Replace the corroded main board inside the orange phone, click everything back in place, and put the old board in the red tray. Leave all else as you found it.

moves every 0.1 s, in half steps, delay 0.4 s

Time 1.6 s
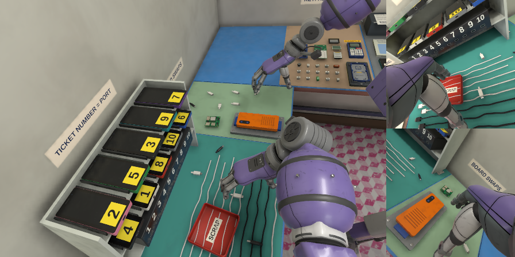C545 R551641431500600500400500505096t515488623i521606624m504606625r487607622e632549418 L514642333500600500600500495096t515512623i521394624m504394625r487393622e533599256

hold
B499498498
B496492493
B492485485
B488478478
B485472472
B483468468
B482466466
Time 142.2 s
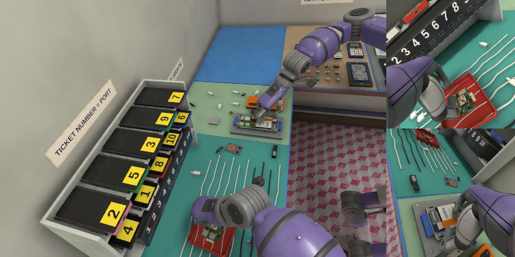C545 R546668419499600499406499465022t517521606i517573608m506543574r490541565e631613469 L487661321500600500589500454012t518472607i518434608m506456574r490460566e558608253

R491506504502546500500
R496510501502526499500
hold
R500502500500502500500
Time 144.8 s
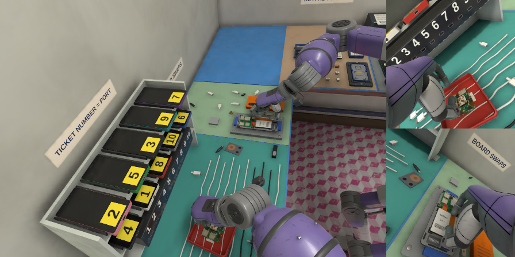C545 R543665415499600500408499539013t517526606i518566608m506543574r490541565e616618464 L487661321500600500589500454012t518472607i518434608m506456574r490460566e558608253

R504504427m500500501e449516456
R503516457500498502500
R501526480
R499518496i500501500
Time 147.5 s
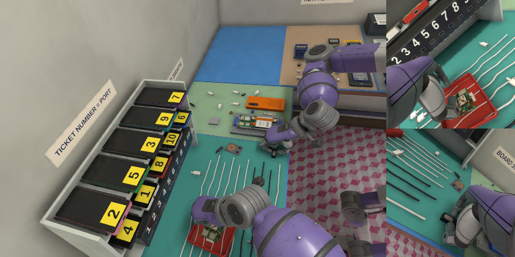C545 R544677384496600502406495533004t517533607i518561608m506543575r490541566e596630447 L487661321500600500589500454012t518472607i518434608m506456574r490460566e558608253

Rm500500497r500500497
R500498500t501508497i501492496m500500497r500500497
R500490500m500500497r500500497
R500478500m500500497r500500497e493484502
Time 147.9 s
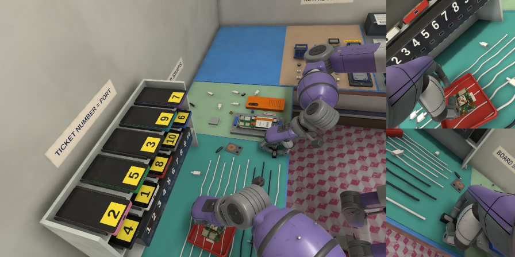C545 R544677384496600502406496533003t517533606i518559608m506543573r490541565e596630447 L487661321500600500589500454012t518472607i518434608m506456574r490460566e558608253

R500460500m500500497r500500497e491474504
R501446504
R504444516m500500497r500501497
R508458533
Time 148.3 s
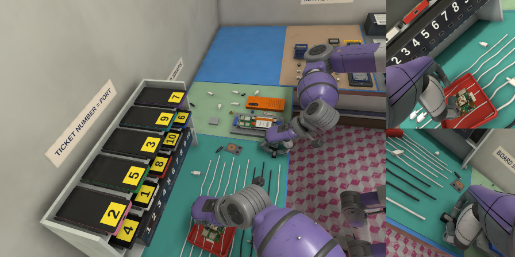C545 R544676384496600502406496533002t518534606i518559608m506543569r490541561e595630447 L487661321500600500589500454012t518472607i518434608m506456574r490460566e558608253

R512476559
R516492582500498500500m500501498r499501499
R521498596e594472567
R521502596500498500500e598470560
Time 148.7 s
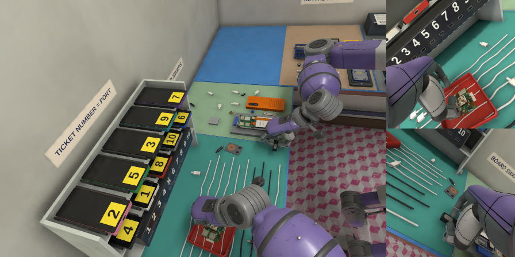C545 R545666385496600502406495533002t518534606i518559608m506543566r490541558e595625448 L487661321500600500589500454012t518472607i518434608m506456574r490460566e558608253

R516508574
R510516550
R504526526
R502530509
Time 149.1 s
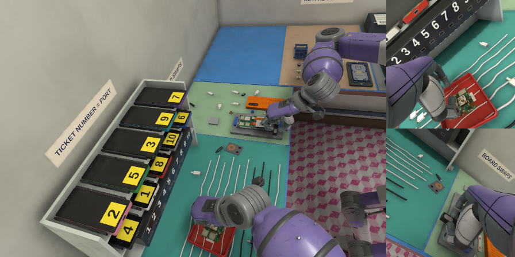C545 R548663401496600502405495532003t518534606i518559608m506544563r489542556e609620460 L487661321500600500589500454012t518472607i518434608m506456574r490460566e558608253

R501520502
hold
R500500500500498500500
hold
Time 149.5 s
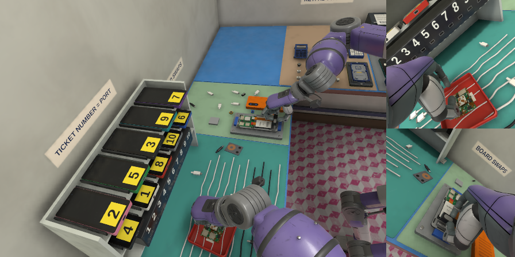C545 R550666413496600502405495531003t518534606i518559608m506544563r489543556e621618466 L487661321500600500589500454012t518472607i518434608m506456574r490460566e558608253

hold
R500506500500496500500
R500510500500494500500
R501512502
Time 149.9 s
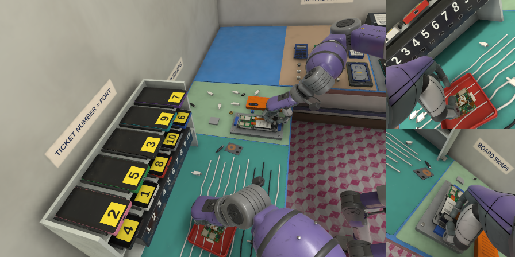C545 R551669413496600502405496531003t518534606i518559608m506544563r489543556e622619466 L487661321500600500589500454012t518472607i518434608m506456574r490460566e558608253

R500512500500498500500
R500512500
R502514500
hold
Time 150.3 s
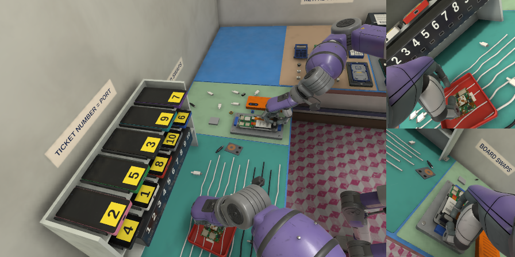C545 R551670413496600502404496528003t518534606i518559608m506544563r489543556e622619466 L487661321500600500589500454012t518472607i518434608m506456574r490460566e558608253

hold
hold
R502508500t500504499i501496499
R502502500t499500500i500499500
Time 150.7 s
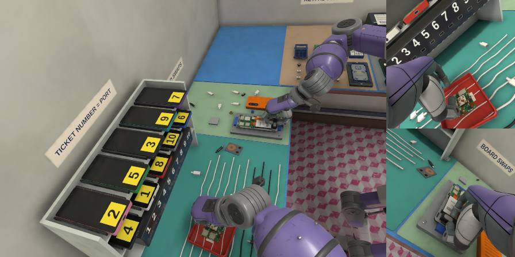C545 R551671413495600502404495527003t518533606i518559607m506544563r489543556e623620466 L487661321500600500589500454012t518472607i518434608m506456574r490460566e558608253

Rt500499500i500501500
R500500500t500498500i499502500
R500492500t500497500i499503500
R502482500t500497500i499503500
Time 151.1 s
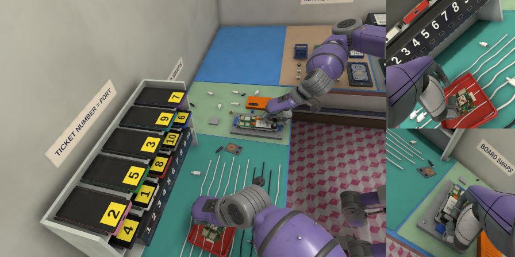C545 R551671413495600502404495527003t518533606i519559607m506544563r489543556e623620466 L487661321500600500589500454012t518472607i518434608m506456574r490460566e558608253

R516484502i500503500m500500502r500499502
R529492501m500500506r500499505
R527502501r501498506
R516508500i500501500m500500506r501498506
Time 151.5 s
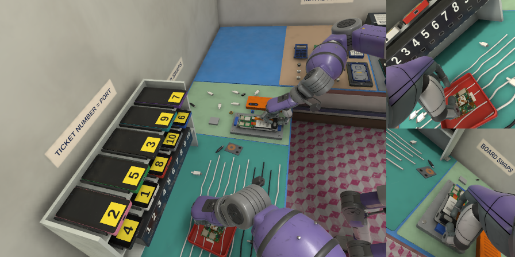C545 R551670413496600502404496527007t518531606i518562607m506544563r489543556e623619466 L487661321500600500589500454012t518472607i518434608m506456574r490460566e558608253

R508512500i500501501m500500505r500499505
R502514500m500499505
R502514500i499501501
R502518500
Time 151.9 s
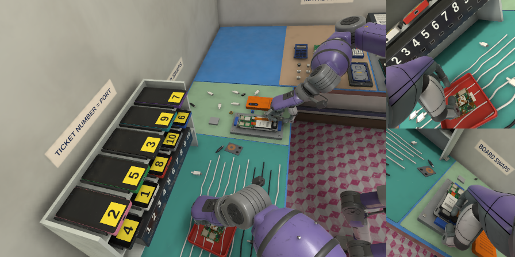C545 R555669413496600502404495527010t518529606i518564607m506544568r490541561e626618467 L487661321500600500589500454012t518472607i518434608m506456574r490460566e558608253

R502520500
R504522501i499502503
R504522501i499503504
Ri499503505
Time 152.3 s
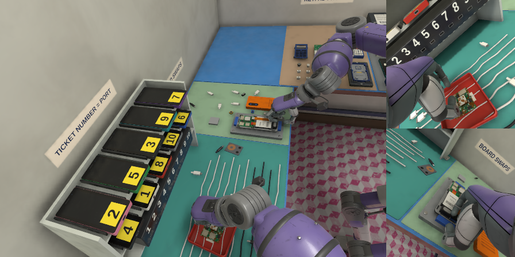C545 R556670413495600502404495527009t518529606i518564606m506543574r490540565e627619467 L487661321500600500589500454012t518472607i518434608m506456574r490460566e558608253

Ri498503506
Ri498504506
R506518501t500501500i499502505r500500501e496498499
R506504501t500502500i500502503e496490501
R503488503t500506498i500497501m500500498r500501498
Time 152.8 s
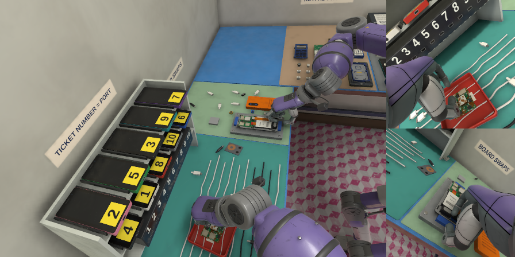C545 R555671413493600502404493527009t518529606i518563605m506543574r490540565e628619467 L487661321500600500589500454012t518472607i518434608m506456574r490460566e558608253

R492474515t500511496i501492498m500500497r500500497
R478464530t501510496i502491496m500500497
R458474551498502500500t499495502i499503502m500500502r500500502
R442490574498504500500m500500502
R430498588t499492503m500500502
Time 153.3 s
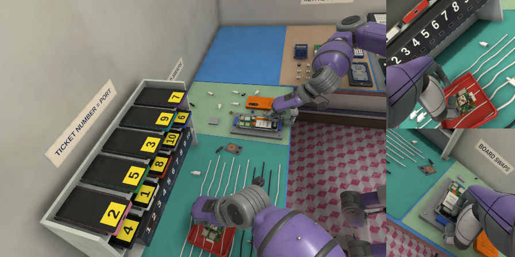C545 R556670413495600502404494527008t518531606i518564607m506543574r490540566e627618467 L487662321500600500589500454012t518472607i518434608m506456574r490460566e558608253

R432500588500504498500m500501501
R442502574
R458508553
R478520530e494500499
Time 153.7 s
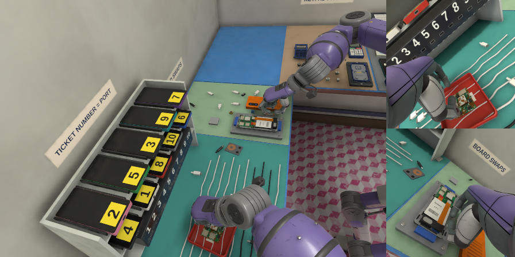C545 R548665423496600501404496529004t517534605i518562607m506543573r490540565e629614468 L487661321500600500589500454012t518472607i518434608m506456574r490460566e558608253

R493528513
R497520503
hold
hold
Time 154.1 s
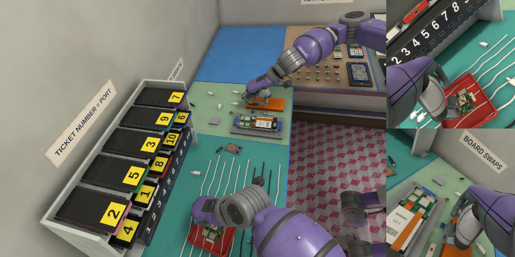C545 R536665439497600501405497530008t517531606i518564608m506544574r490541566e627614468 L487661321500600500589500454012t518472607i518434608m506456574r490460566e558608253

hold
R501512496
R499526496500498500500
R497532495
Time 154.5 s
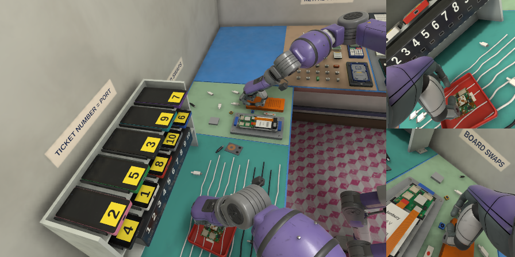C545 R535669440497600501405497530008t517531606i518564608m506544574r490541566e627615468 L487661321500600500589500454012t518472607i518434608m506456574r490460566e558608253

R497530497
R499526498
R500518498
R500508498
R500504500
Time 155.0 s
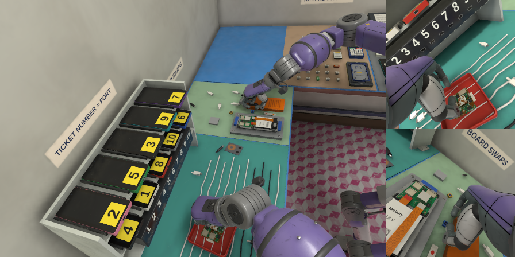C545 R535673440497600501404497529008t517531606i518564608m506544574r490541566e626616467 L487661321500600500589500454012t518472607i518434608m506456574r490460566e558608253

hold
hold
Rt500502500i500497500
R500502500t501505500i501495500
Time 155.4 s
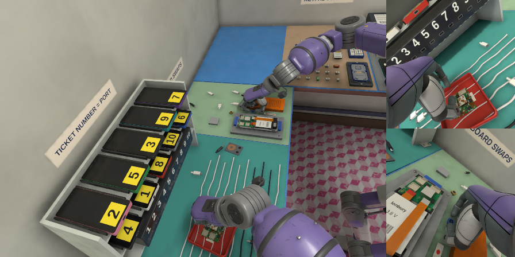C545 R535677439497600501404497529008t517531606i518564608m506544574r490541566e626618467 L487661321500600500589500454012t518472607i518434608m506456574r490460566e558608253

Rt500504500i501495500
Rt500503500i501494500
Ri501495500
Rt500499499i500498498
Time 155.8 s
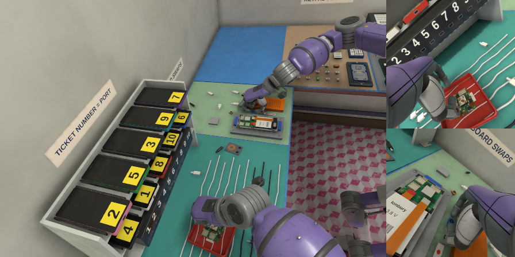C545 R535677439497600501404497529006t517532606i518562608m506544574r490541566e626618467 L487661321500600500589500454012t518472607i518434608m506456574r490460566e558608253

Rt500502498i500497497m500500498r500500498
Rt501505497i501496496m500500497r500500497
R500498500i501496498m500500497
R500488500t501506498i501494498m500500497r500500497
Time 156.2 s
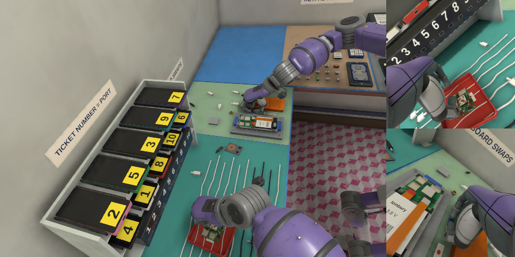C545 R535677439497600501404497529001t517534607i519557609m506544574r490541566e626618467 L487661321500600500589500454012t518472607i518434608m506456574r490460566e558608253

R500474500m500500497r500500497
R500454498m500500497
R498440493t501507497i501494497m500500497r500501497
R491444477
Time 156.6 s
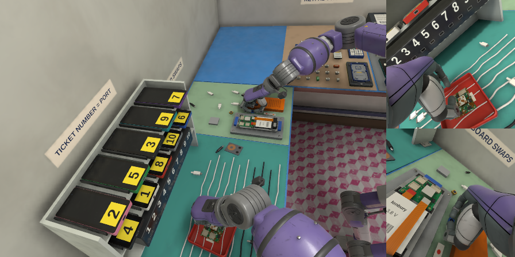C545 R535677439497600501404497529001t518534606i519557608m506544571r490541563e626618467 L487661321500600500589500454012t518472607i518434608m506456574r490460566e558608253

R482462456m500500497r500501497e463492491
R471482429e439500480
R463494410500502500500m500500497r500501498e423510470
R467504417e430514468
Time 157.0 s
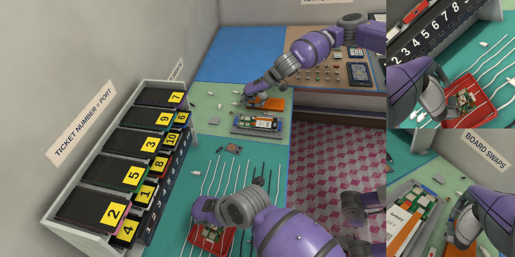C545 R534667439497600501405497530001t518534606i519557608m506544567r490541559e626615467 L487661321500600500589500454012t518472607i518434608m506456574r490460566e558608253

R473510435
R486520467
R494530484
R499524496
